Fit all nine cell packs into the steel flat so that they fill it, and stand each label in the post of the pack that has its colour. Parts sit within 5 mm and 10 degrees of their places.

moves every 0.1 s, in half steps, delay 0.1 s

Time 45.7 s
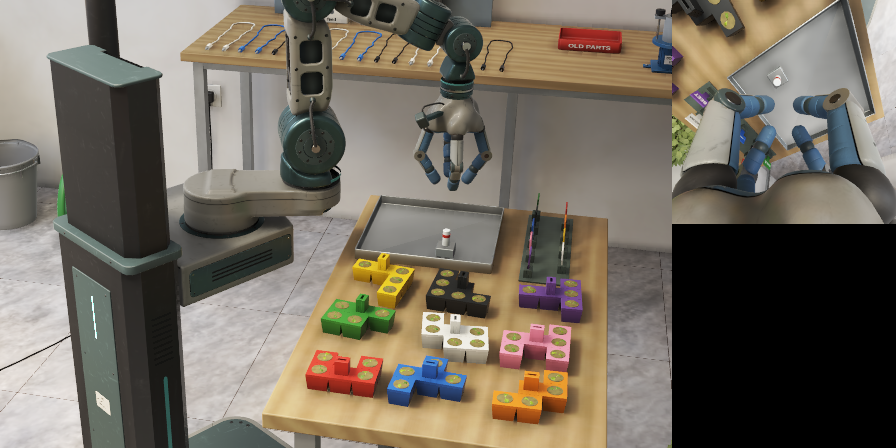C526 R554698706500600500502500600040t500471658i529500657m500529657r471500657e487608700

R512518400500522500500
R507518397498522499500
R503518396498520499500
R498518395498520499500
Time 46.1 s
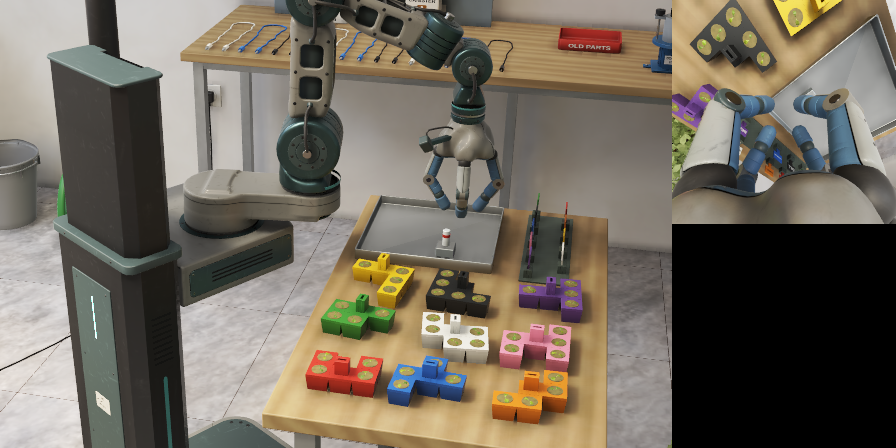C526 R556702688500600500516500599040t500471658i530500658m500530658r471500657e490608695

R496518395500520500500
R493520408500518500500
R492524425498514499500
R494534452498508499500
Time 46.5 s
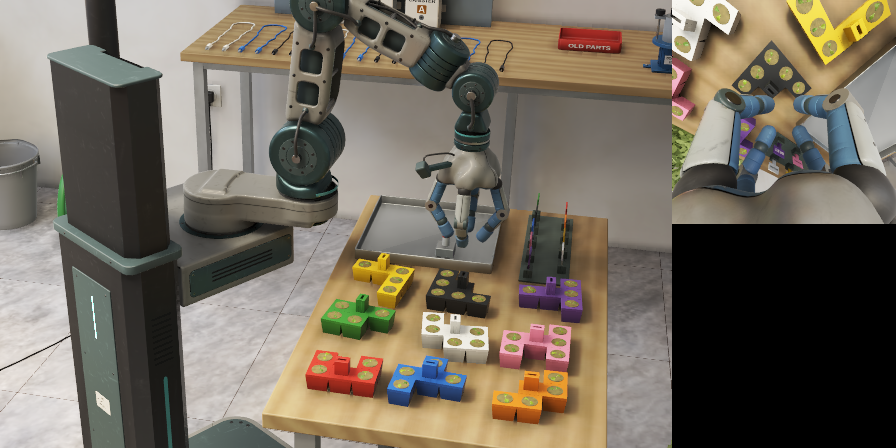C526 R555706667500600501529499596040t500471658i530500658m500530658r471500657e493608687

R497542475498504499500
R499544492
R498540499
R499528502
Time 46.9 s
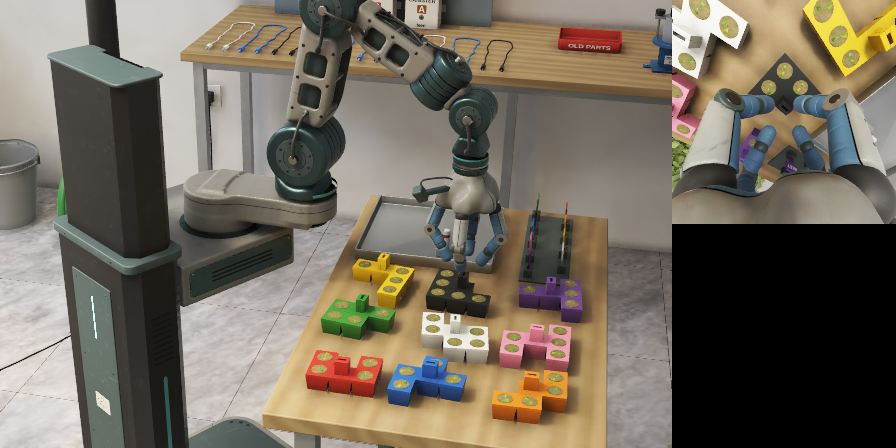C526 R554715662500600500532500595040t500471658i530500658m500530658r471500657e498609683

R500516500
hold
hold
hold
R500516503500502500500t500505500i494500500m500494500r504500501
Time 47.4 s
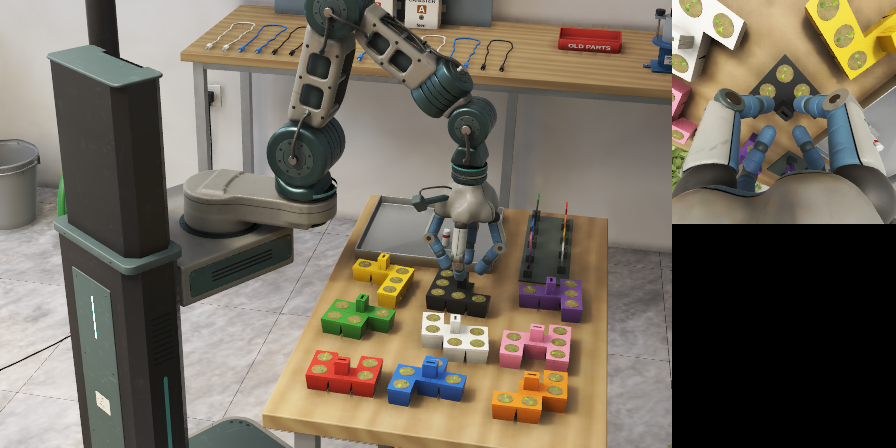C526 R554718662500600500531500595040t500471658i530500658m500530658r471500657e500609682

R502532504
R503534502t500505500i494500500m500494500
R501526498t500505500i494500500m500494500r505500500
R498514499t500505500i494500500m500494500r506500500
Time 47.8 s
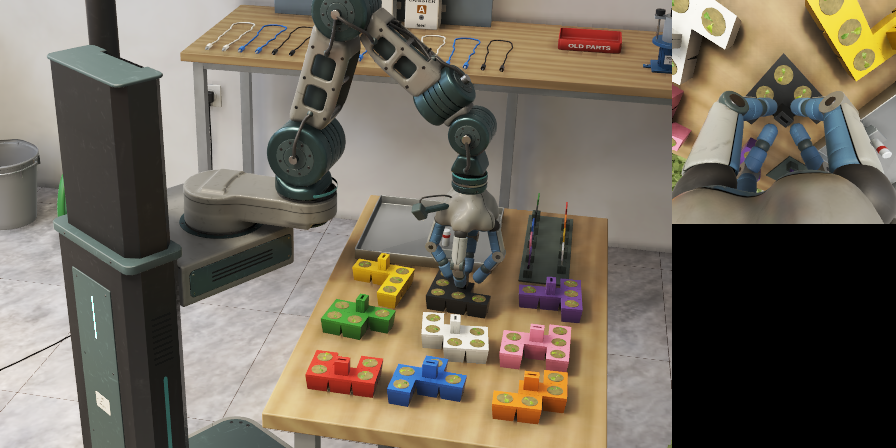C526 R555723663500600500532500595030t500475658i524500658m500524658r475500658e503610681

Rt500505500i494500500m500494500r506500500
Rt500506500i494500500m500494500r506500500
Rt500501500i494500500m500499500r506500500
Ri494500499r506500499
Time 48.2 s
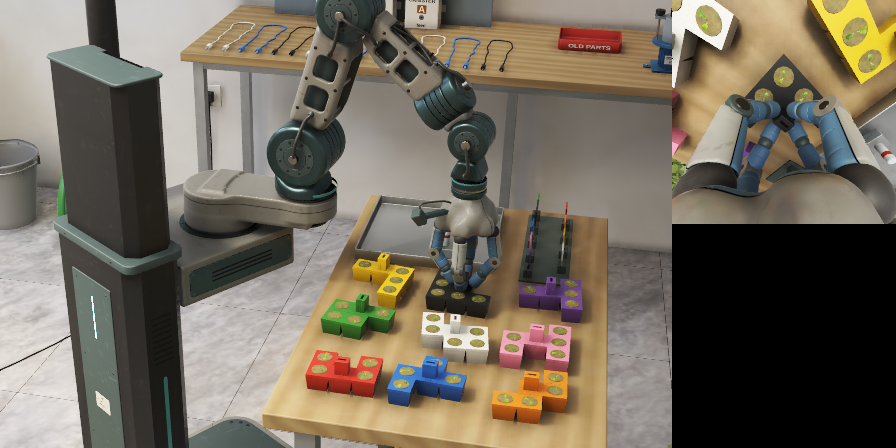C526 R555724662500600500532500595019t500481658i517500658m500519658r481500658e504611681

Ri499500499m500499499r506500500
Rt500506497i493500496m500491496r506500497
R500502500502500501500t500512495i485500492m500483492r513500492
Rt500513494i481500490m500481490r516500490
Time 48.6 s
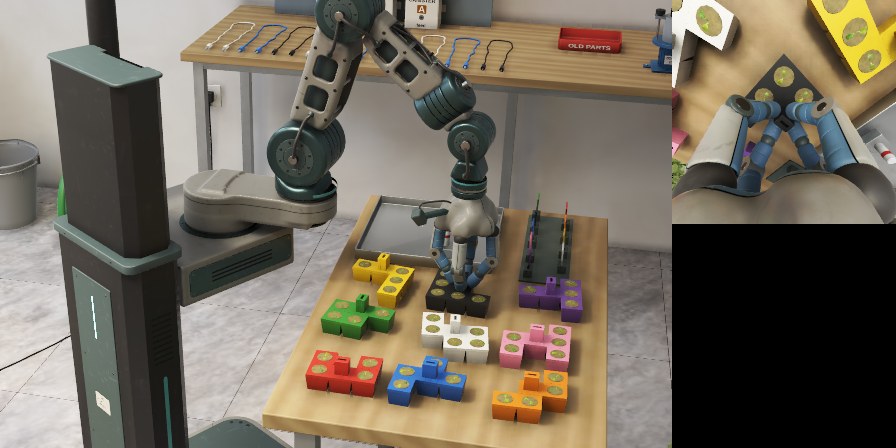C526 R555724663500600500532500595017t500482657i516500658m500518658r485500658e504611681

R500498500
R500488503500502500500m500482491r515500492
R501474506500506500500i483500491
R503450515500518500500
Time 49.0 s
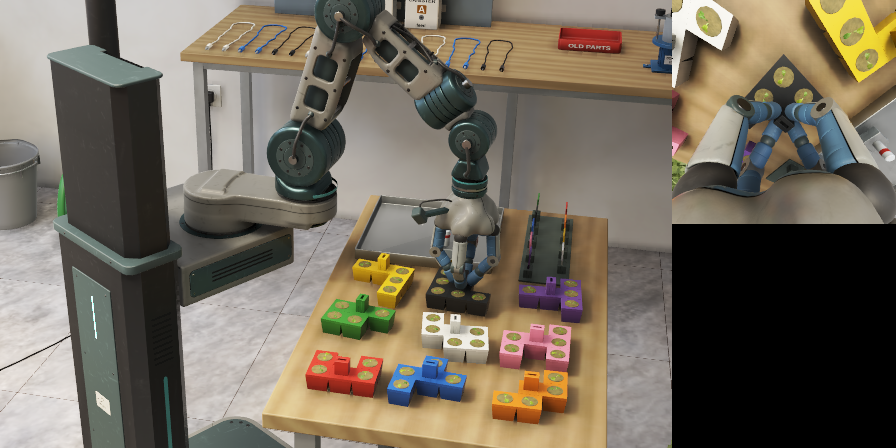C526 R555723663500600501533500594016t500482657i515500658m500518658r485500657e504611681

R506430528500532500500
R510424543500546500500t500513494i481500489m500480489r517500490
R509434553500558500500t500514493i478500488m500478488r519500489
R511458557500566500500t500516492i476500486m500476486r521500487
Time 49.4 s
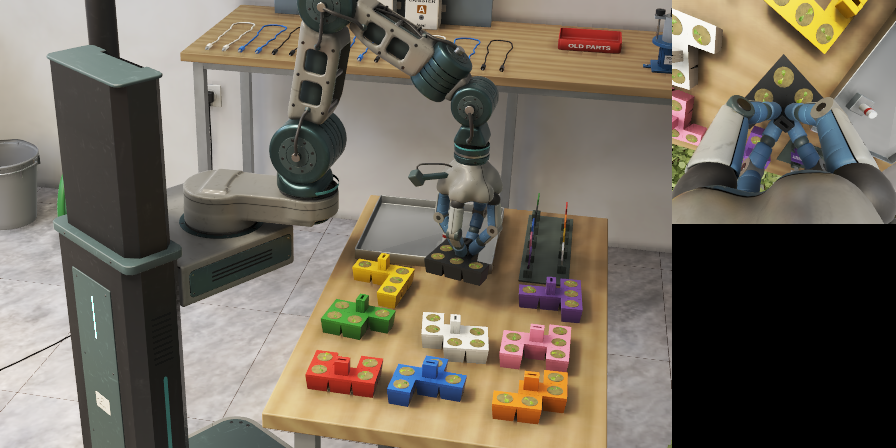C526 R556708671501600500561499579016t500482657i515500658m500518658r485500657e495608690

R510480559500568503500
R511494557502568501500
R511500557500566500500
R510502559500566500500
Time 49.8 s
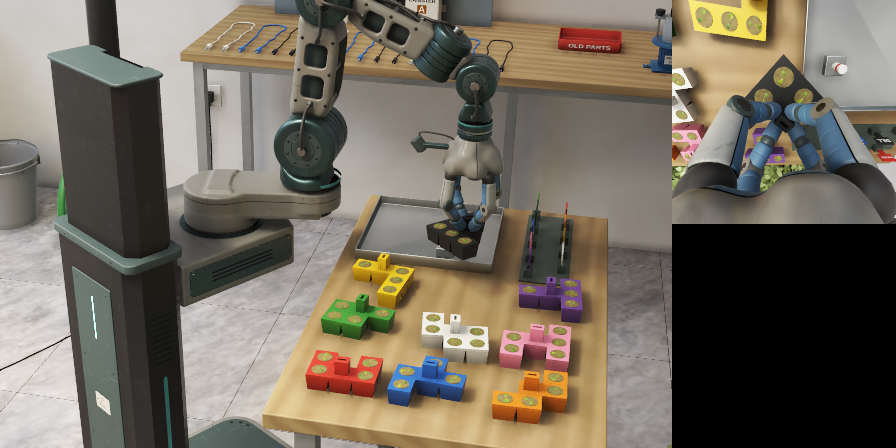C526 R558705682500600500589500546016t500482657i515500658m500517658r486500657e495608696

R512502560500566500500
R511500557500568500500
R511500557500568500500
R511502557501568498500
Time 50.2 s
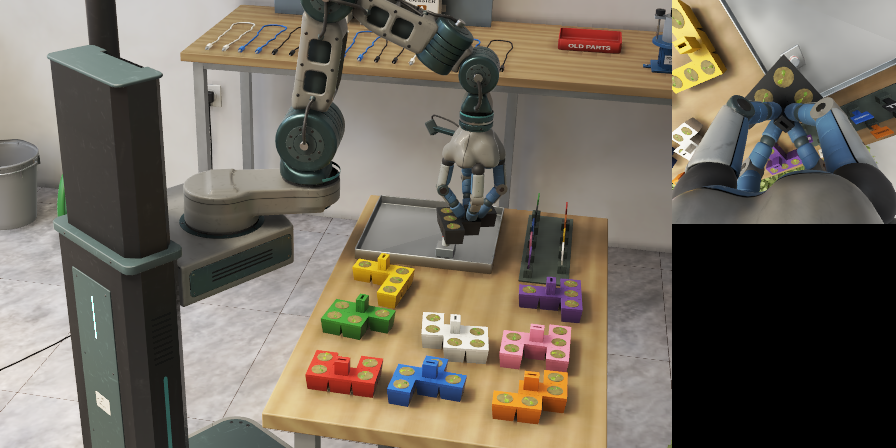C526 R560705694500600500600500499016t500482657i515500658m500517658r486500657e496608703

R510504559503566500500
R510502559502566501500
R513502558500568500500
R511504557500568500500
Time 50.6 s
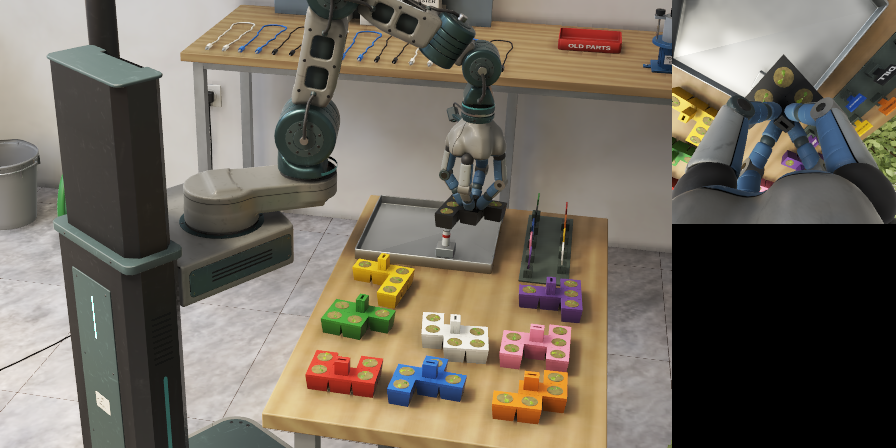C526 R563706706500600500588500453016t500482657i515500658m500517658r486500657e498609710

R511502557501568498500
R510502559501568498500
R510502559500566500500
R510502559500566500500
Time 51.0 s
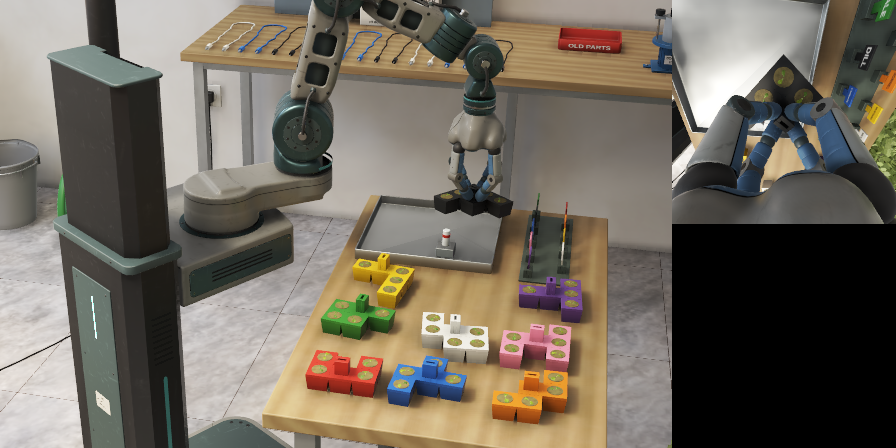C526 R565707718500600500555500416016t500482657i515500658m500517658r486500657e500610717

R511502557500568500500
R511502557500568500500t500515492m501476486
R511502557501566498500m501476486
R509502550501560498500m501476486
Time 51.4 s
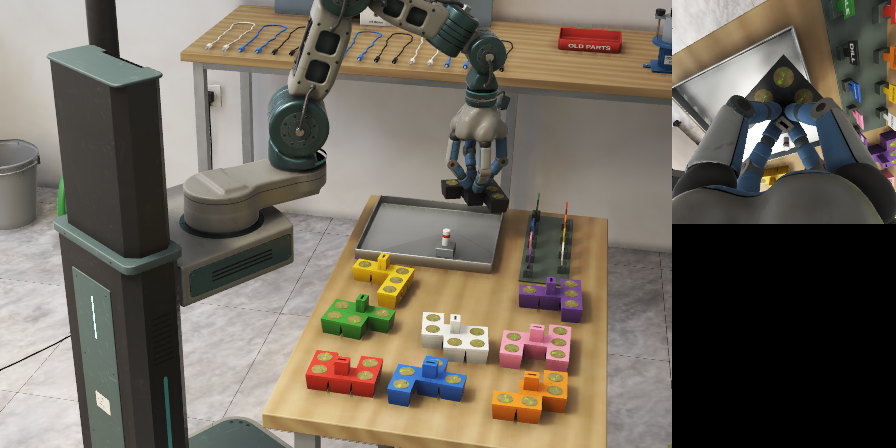C526 R568708732500600500504500400016t500482657i515500658m500517658r486500657e503612725

R507500543500550500500m501476487
R505500529500532500500m501476487
R503500515501518498500m501476486
Rm501476486
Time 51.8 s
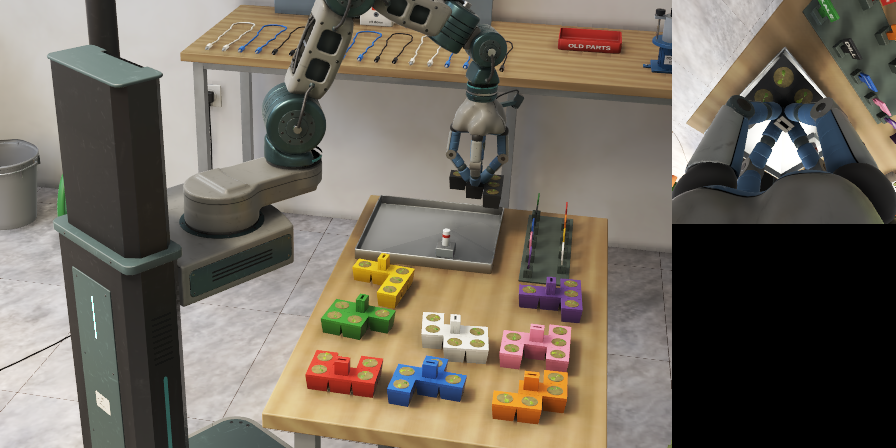C526 R569708739500600500477500403016t500482657i515500658m500517658r486500657e504613729

Rm501476486
Ri476500485m501476486
Rm502476486
Rm502476486
R500506500m502476486
R500516500497500500500m502476486
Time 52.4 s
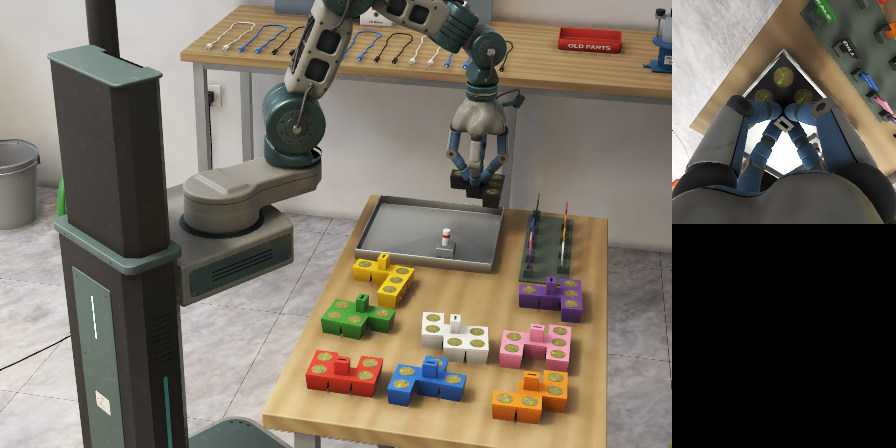C526 R569708739501600500477500403016t500482657i515500658m500517658r486500657e503613729

R498530499m502476486
R499542502498500499500m502476486
R500548500m502476486
R500546500m502476486
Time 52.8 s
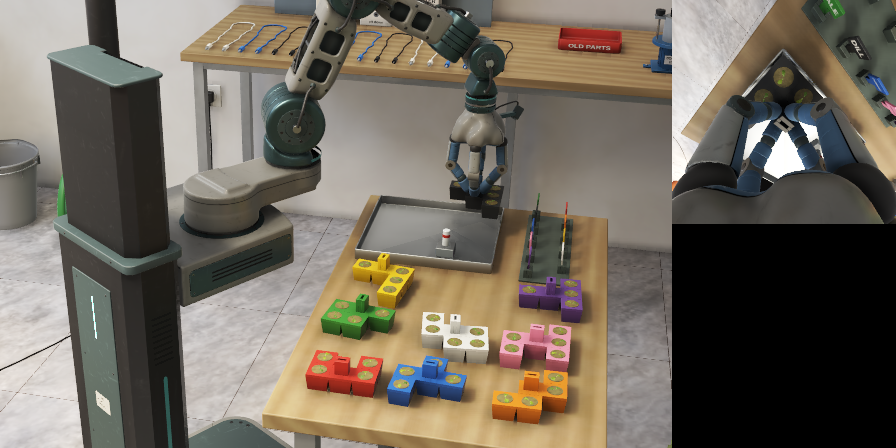C526 R569715739501600499477499403016t500482657i515500658m500517658r486500657e506614730

R500538500m502476486
R497528500m502476486r521500487
R500518500m502476487
R500510500m502476487
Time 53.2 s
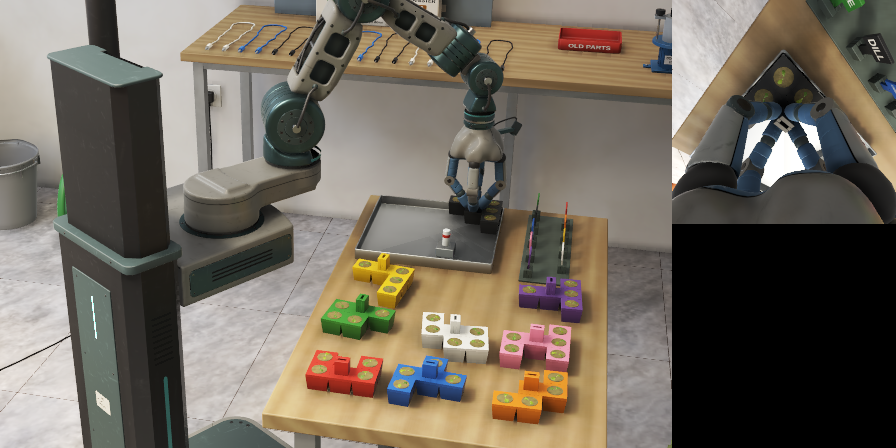C526 R568723739501600499477499403016t500482657i515500658m500517658r486500657e509616731

R500504500m502476487
Rm502476487
R500500500t500515493m502476486
Rm502476486
Rm502476486
Rt500511495i482500490m502482491r516500491
Rt500504498i494500497m501494497r506500497
R500498500t500499500i501500500m500501500r499500500
R500496500t500497500i503500500m500503500r497500500
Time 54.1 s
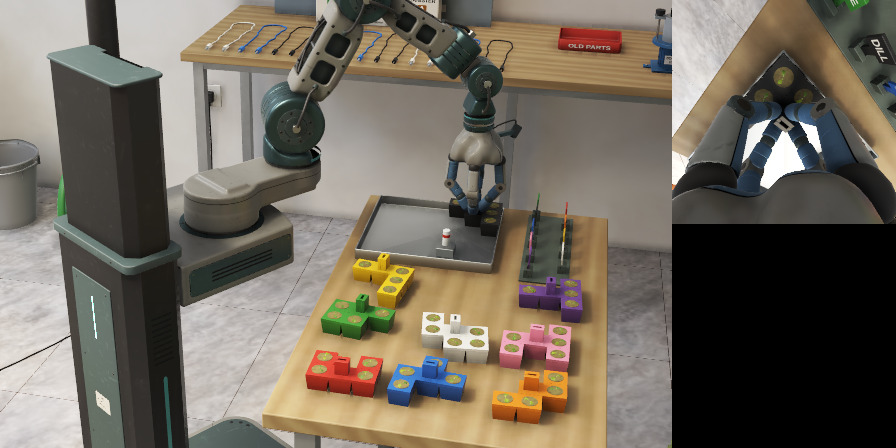C526 R569723739501600499477499403017t500482658i515500658m500518658r485500657e510616731

R500492500t500495500i505500500m500505500r495500500
R498484499t500487499i515500499m500512499r486500499
R498476496500498500500t500491500i512500500m500510499r488500500
R496462482500494500500t500495500m500506499
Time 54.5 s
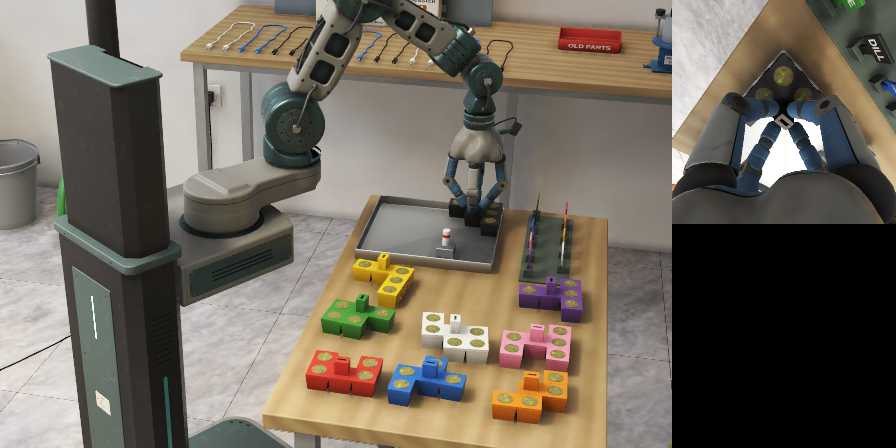C526 R568721739501600499477499403035t500472657i525500658m500526658r476500657e508615730

R493454467500490500500
R485466438499482502500
R480484416499476502500
R476496400499472502500
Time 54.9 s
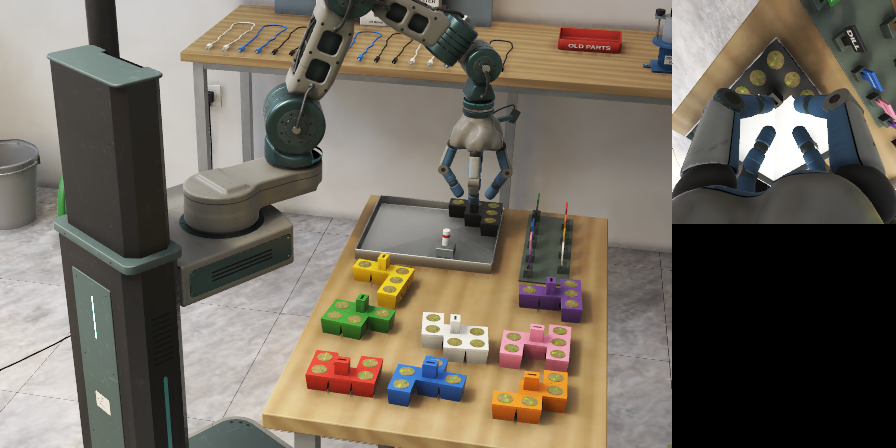C526 R566714729501600499487499401041t500470657i530500658m500530657r470500657e503612725

R476500395500470500500
R474500394500468500500
R474500394499468502500
R474500394499468502500
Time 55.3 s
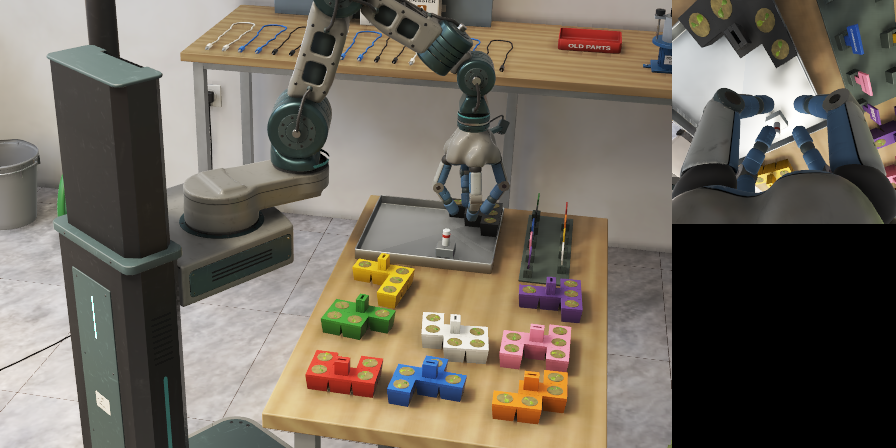C526 R562713710502600499506499400041t500470657i530500658m500530657r470500657e500610717

R474500394499470502500
R474500394499470502500
R474500394499468502500
R476500395499468502500
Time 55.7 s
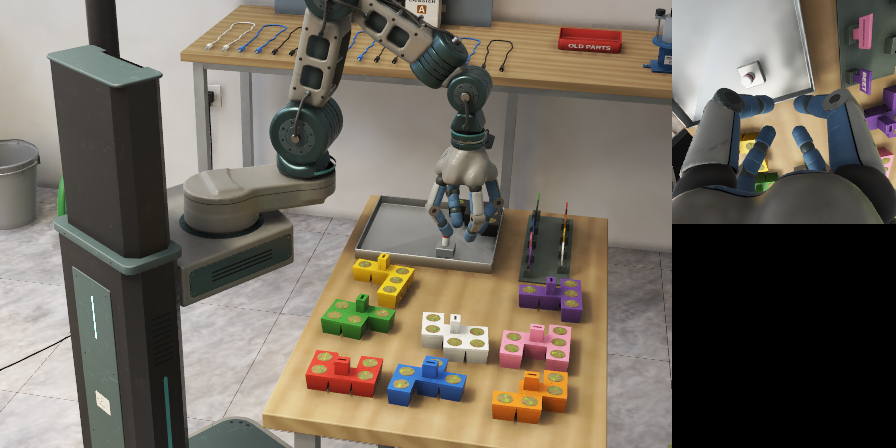C526 R557713688501600499528499404041t500470657i530500658m500530657r470500657e498609708

R475500392500468500500
R474500394500468500500
R474500394499468502500
R476500395499470502500
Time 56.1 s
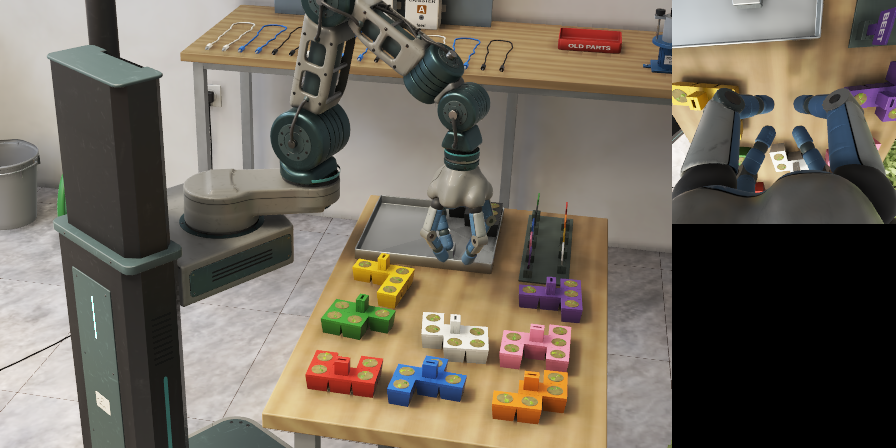C526 R551713665501600500550499413041t500470657i530500658m500530657r470500657e499609697

R476500395499470502500
R474500394500468500500
R474502394500468500500
R474504394500468500500
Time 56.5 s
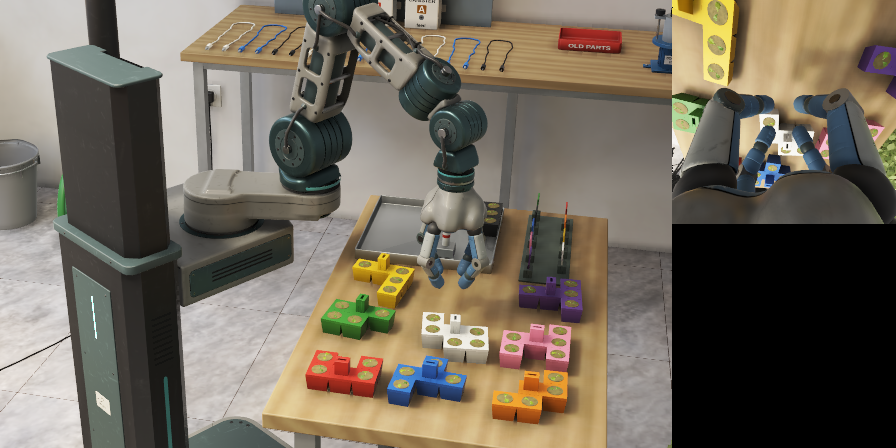C526 R546714643501600500568500427041t500470657i530500658m500530657r470500657e500610684

R476506395497468500500
R474508394497468500500
R474510394499470502500
R474512394500470500500
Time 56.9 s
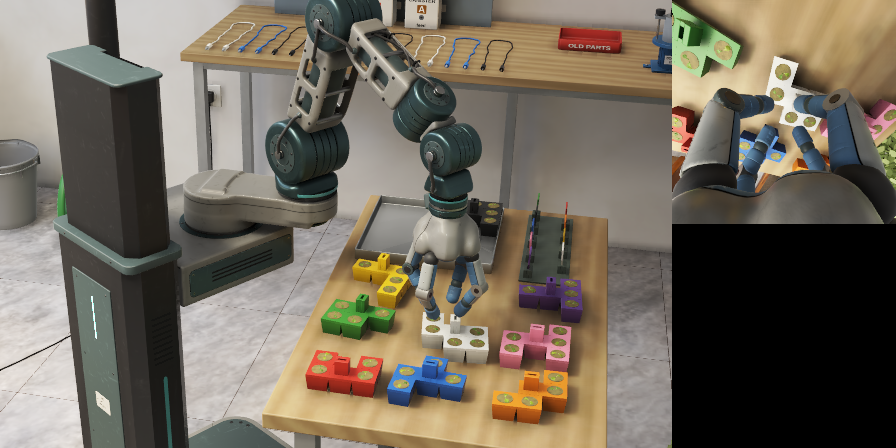C526 R540715617500600500585500447041t500470657i530500658m500530657r470500657e502613664

R476512398500470500500
R477510409498472499500
R481508427498478499500
R488506453498486499500
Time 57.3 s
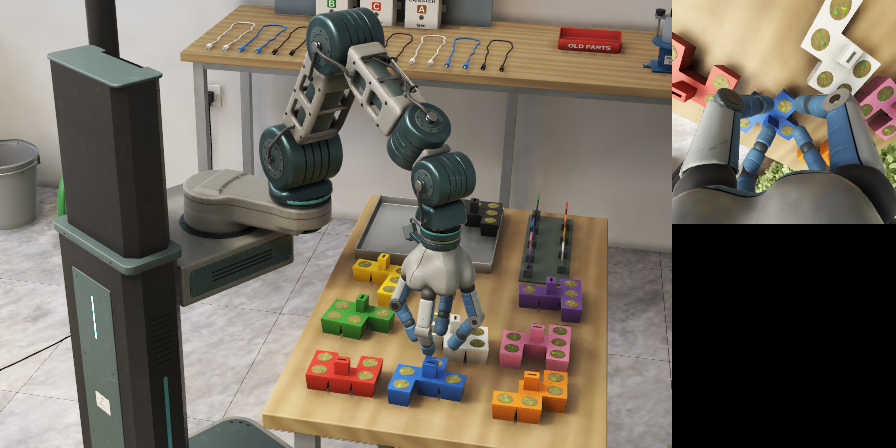C526 R536717599500600501593500464041t500470657i530500658m500530657r470500657e502617652

R494504475499492502500
hold
hold
R500498500
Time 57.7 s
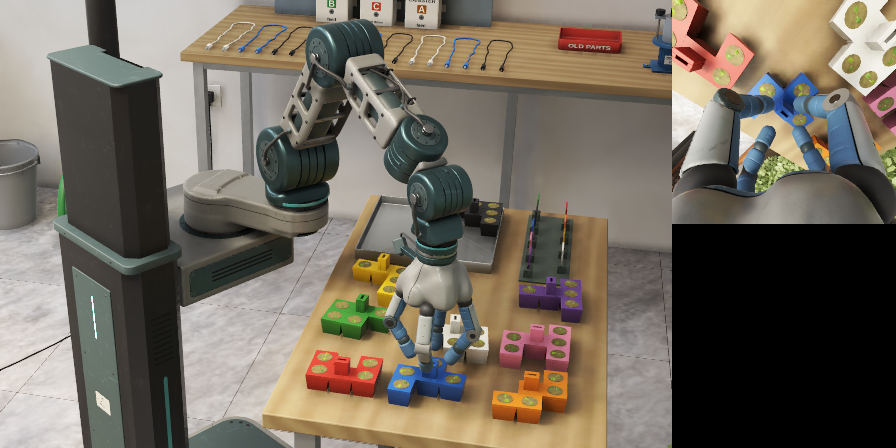C526 R534718592500600500596500471041t500470657i530500658m500530657r470500657e501619647

hold
hold
R502516501t500505500i494500499m500496500r505500500
R502530501500502497500
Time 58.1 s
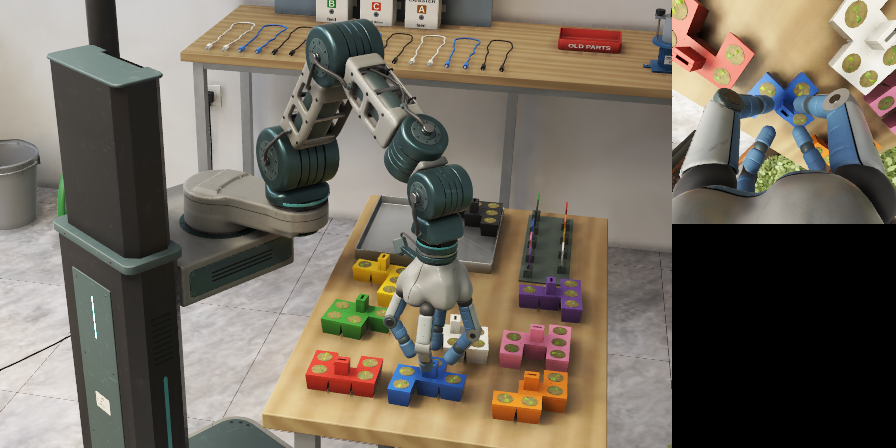C526 R534718592500600500596500471040t500470657i530500658m500530657r470500657e501619647

R500532500t500505500i494500500m500496500r505500500
R499524502t500505500i496500500m500496500r505500500
R499514502t500505500i496500500m500496500r505500500
Rt500505500i495500500m500496500r505500500
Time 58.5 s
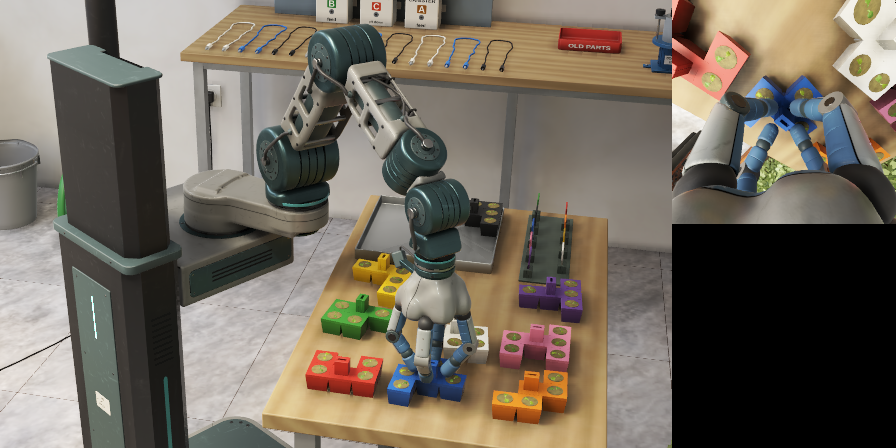C526 R534724592501600500595499470028t500477658i523500657m500525657r477500657e502621645

Rt500505500i495500500m500496500r505500500
Rt500505500i495500500m500496500r505500500
Rt500505500i495500500m500496500r505500500
Rt500500499i495500500m500501500r505500500
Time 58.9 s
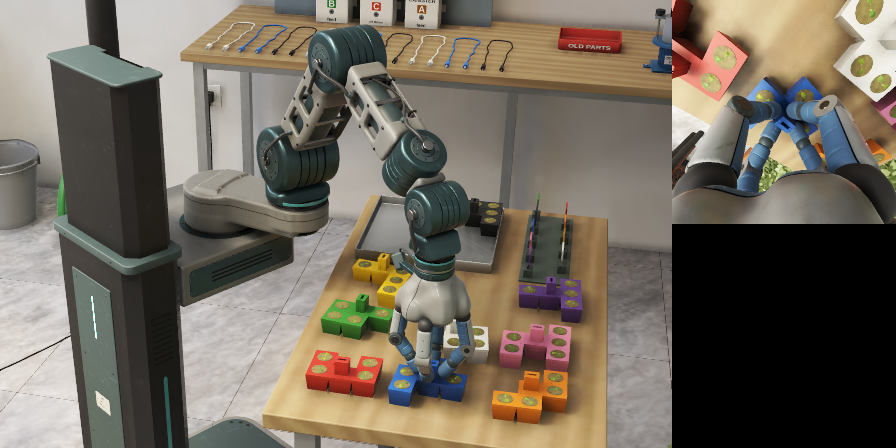C526 R534724592501600500595499470019t500483658i517500657m500521658r483500657e502621645

Rt500499499i499500500r505500500
R500498500t500506497i495500497m500493497r505500497
R500492500t500512495i486500492m500484493r513500492
R500480503t500516493i478500487m500477489r521500487
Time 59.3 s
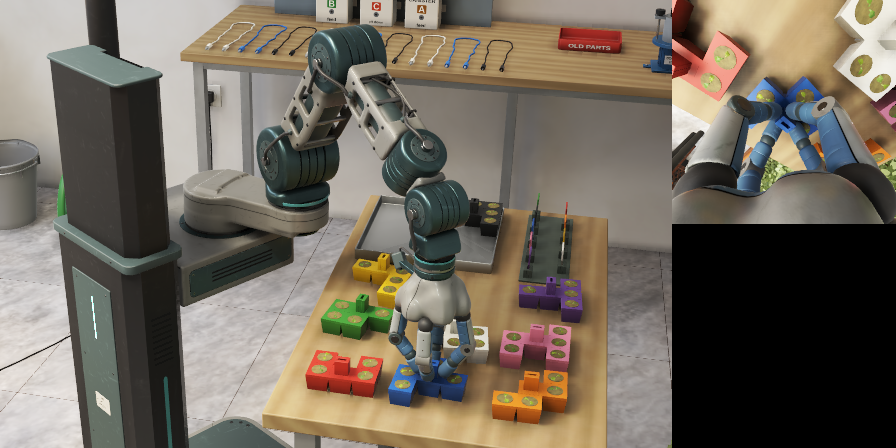C526 R534724592501600500595499470018t500484657i516500658m500521657r485500658e502621645

R502456514500504500500t500516492i477500487m500477488r522500487
R505438529500508500500i478500487r521500487
R508430555500514500500
R508432577500522500500
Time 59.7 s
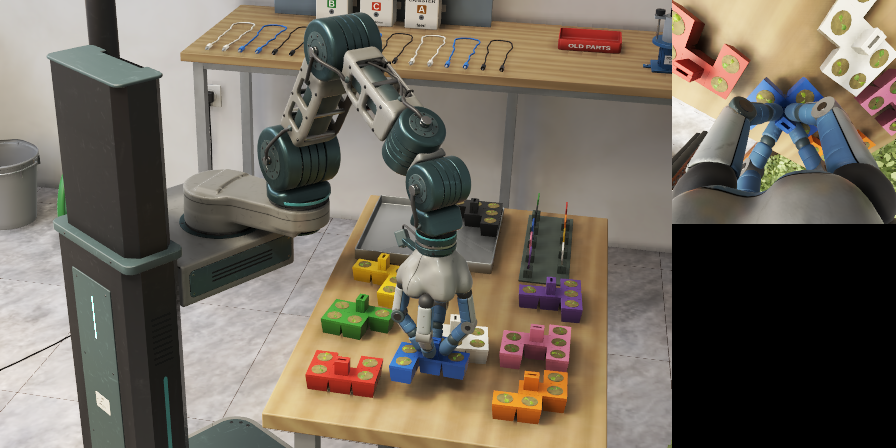C526 R535714596501600500594499466016t500485657i515500657m500520657r486500657e501618650

R510448594502526501500
R511466600502528501500
R513484601502530501500
R513494604502530501500
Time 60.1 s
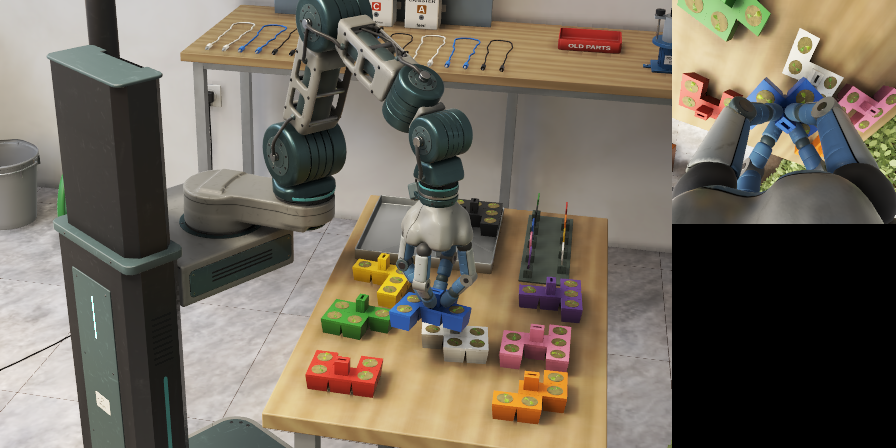C526 R537705618501600499584499446016t500485657i515500657m500520657r486500657e497610672

R513500604502530501500
R511500603500530500500
R511500603500528500500
R511500603502528501500
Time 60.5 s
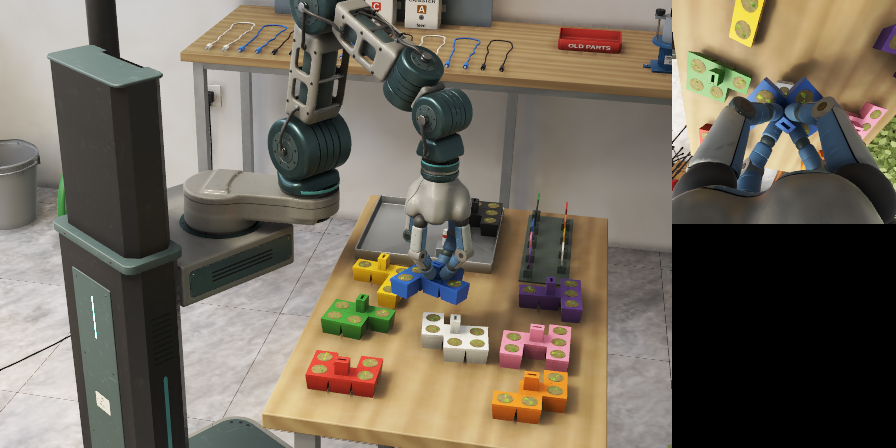C526 R539705637501600499573499431016t500485657i515500657m500520657r486500657e495609684

R511500603502530501500
R511500603502530501500
R513498604500530500500i479500488m500477487r520500488
R514498602501528498500
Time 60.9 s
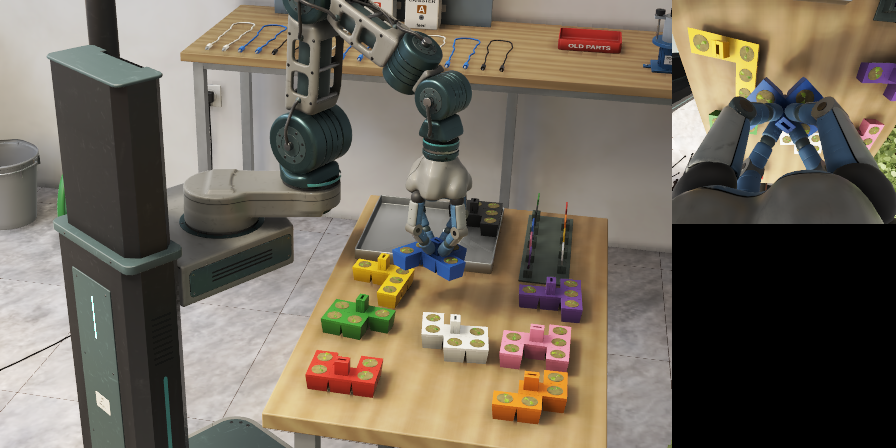C526 R542705659500600499556499417016t500485657i515500657m500520657r486500657e491608698

R513500601503528500500
R511500603502530501500
R511500603500530500500
R513500604501530498500
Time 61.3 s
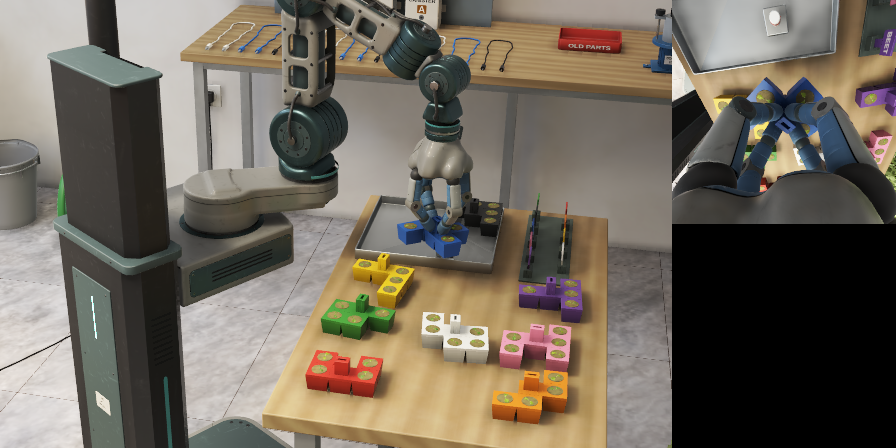C526 R544705681500600499537499407016t500485657i515500657m500520657r486500657e487608709

R511500603501530498500
R513502601502530501500
R511504603502528501500
R511506603501528498500
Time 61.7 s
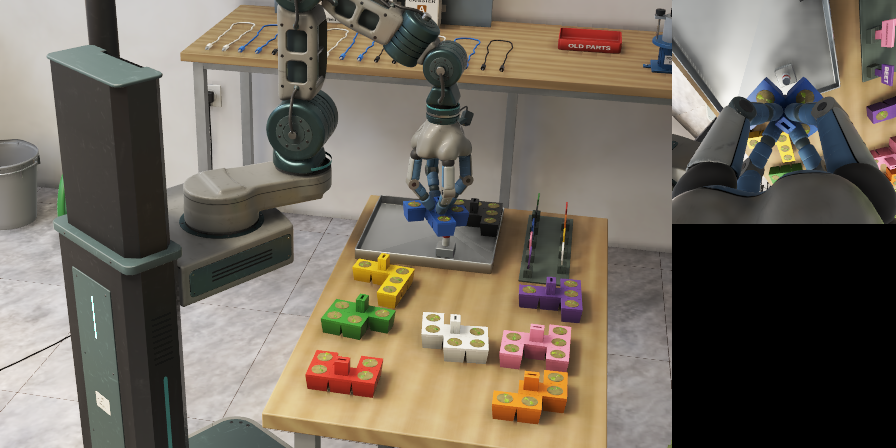C526 R546705702500600499516499401016t500485657i515500657m500520657r486500657e484608718

R511506603501530498500
R511504603500530500500
R513506601500530500500
R512506598501528498500t500516491r519501489
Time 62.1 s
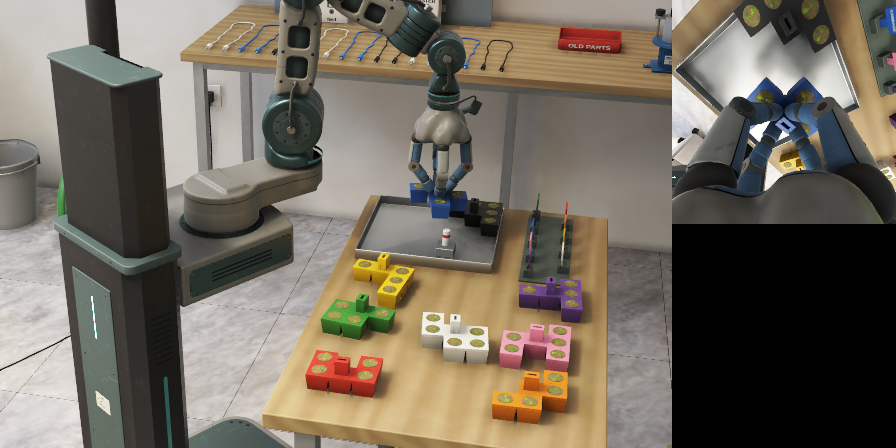C526 R549706724500600499495499400016t500485657i515500657m500520657r486500657e485608725

R511504587501524498500
R509504570503520500500
R506502545503514500500
R502500520
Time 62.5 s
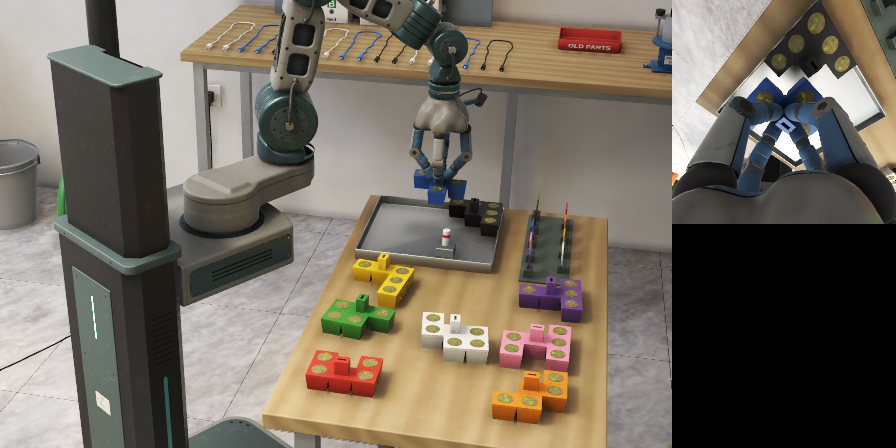C526 R551708741500600499479499402016t500485657i515500657m500520657r486500657e487609731

R501500506500502500500
hold
hold
hold
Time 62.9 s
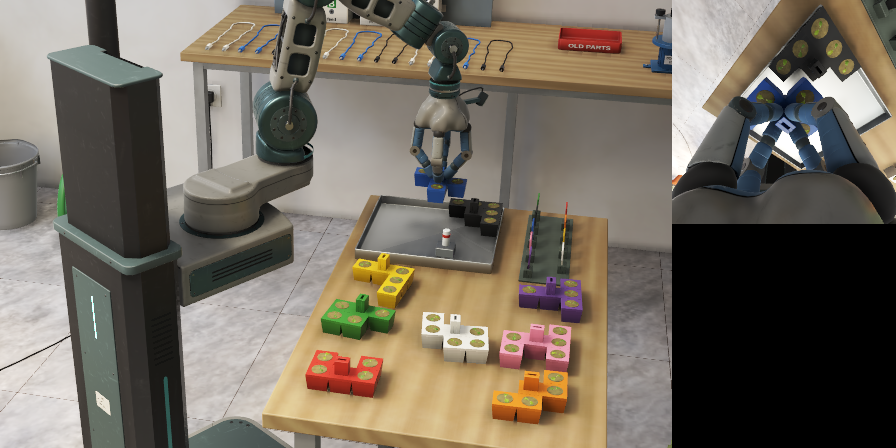C526 R551708743500600499477499403016t500485657i515500657m500520657r486500657e488609732

R499510502
R500524503498500499500i480501488m499476486r519501489
R500538503
R500546503
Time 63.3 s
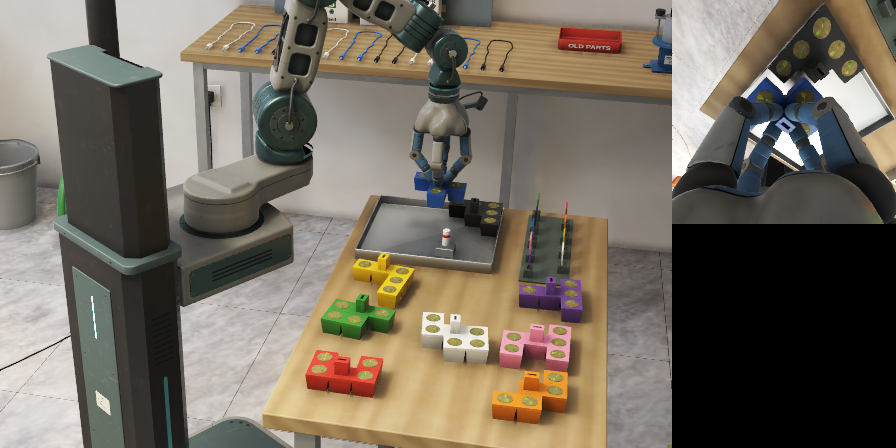C526 R551712743500600499477499403016t500485657i515500657m500520657r486500657e490610733

R499548502
R500542500
R500532500501500498500
R500524500
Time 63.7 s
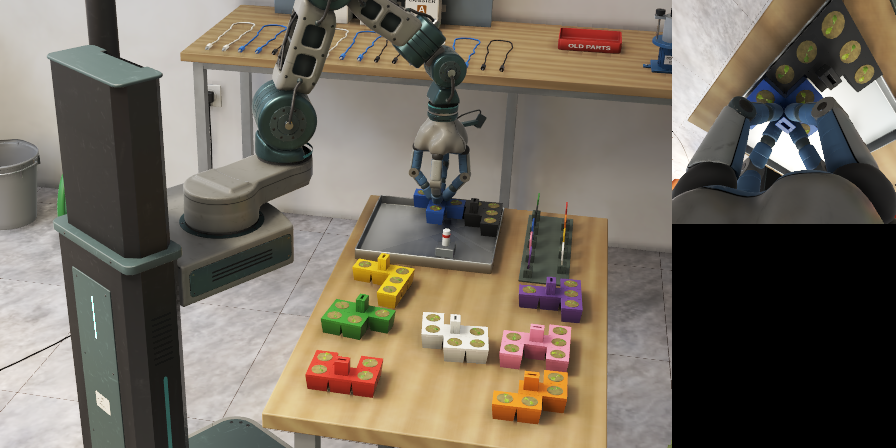C526 R551721743500600499477499403016t500485657i515500657m500520657r486500657e494611734

R498514499i480501489m499476487r518501490
R500508500
hold
hold
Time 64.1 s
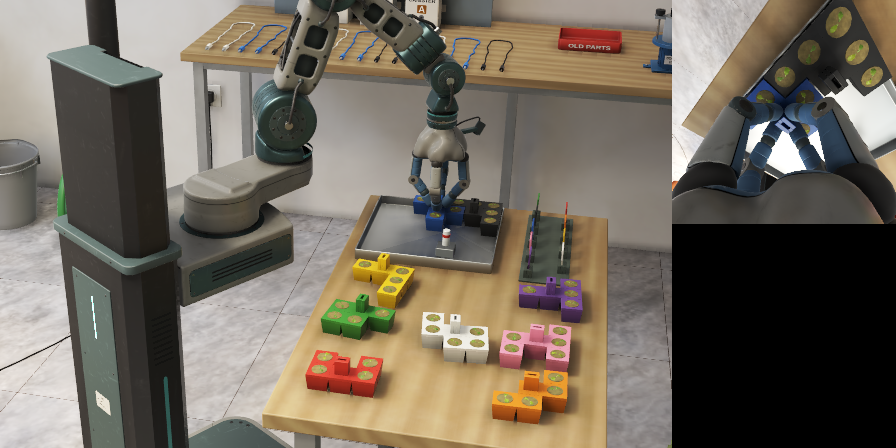C526 R551724743501600499477499403016t500485657i515500657m500520657r486500657e497612734

Rt500513494i485501492m499481491r514501493
R500498500t500504498i495500498m500494497r505500498
R500496500t500499500i501500500m500501500r499500500
R500492500t500497500i503500500m500503500r497500500
R500484500t500495499i505500499m500505499r495500499
R499472494t500487499i514500499m500512499r486500499
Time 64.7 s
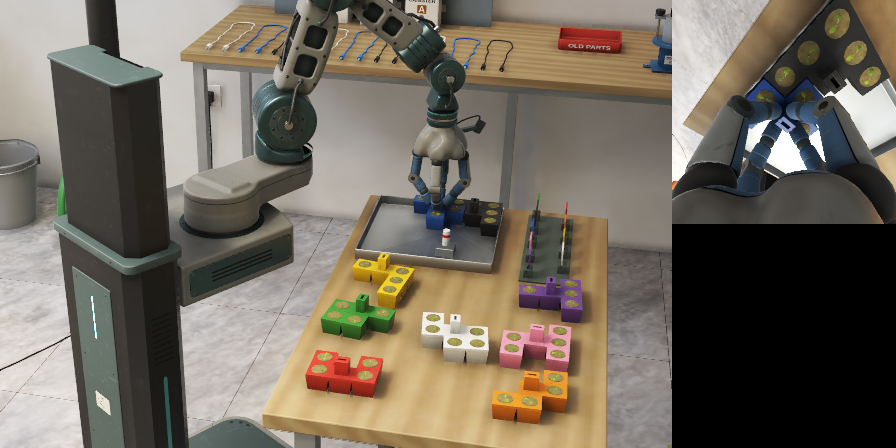C526 R551722743501600499477499403021t500482657i518500658m500522658r483500657e496611734

R499460479500494500500t500489500i511500500m500510500r488500500
R498454458500488500500t500493501m500504501
R494468427499480502500m500499501
R491486404499474502500m500498500
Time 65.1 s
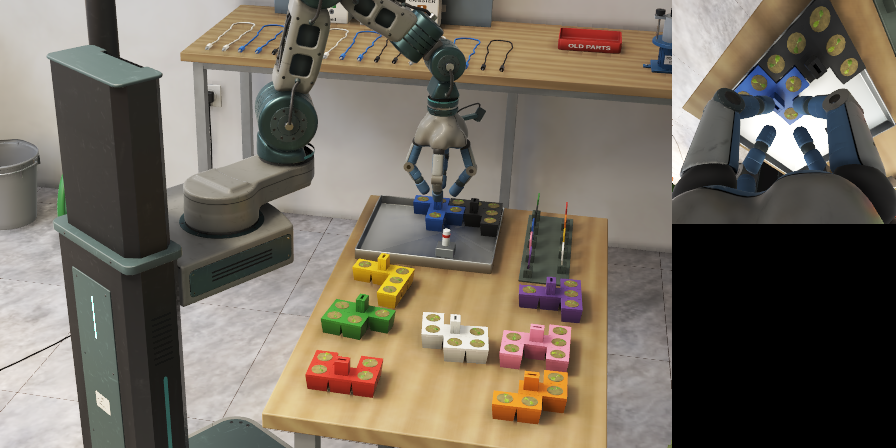C526 R551714737501600499483499401042t500471657i529500657m500531658r471500657e491610731

R489498390499470502500
R487500386500468500500
R483500385500468500500
R480500386499468502500
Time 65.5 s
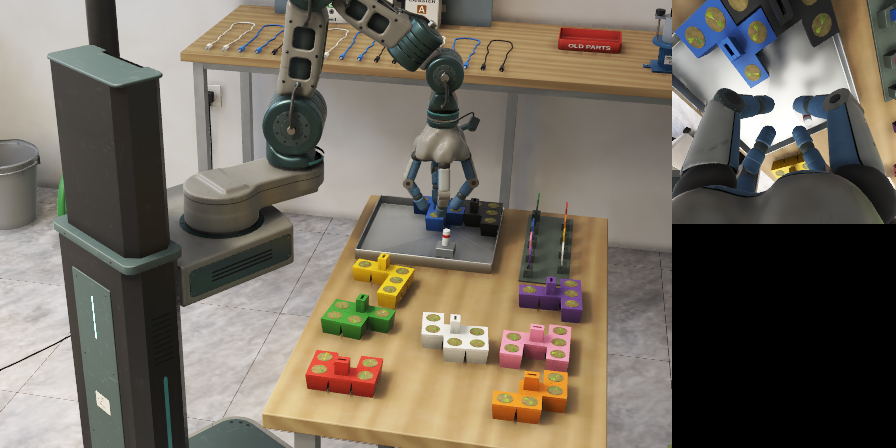C526 R548714711501600499508499400040t500470658i529500657m500530657r471500657e488608721

R479500387499468502500e497498452
R478500389499466502500
R475500389499466502500
R471500391499468502500
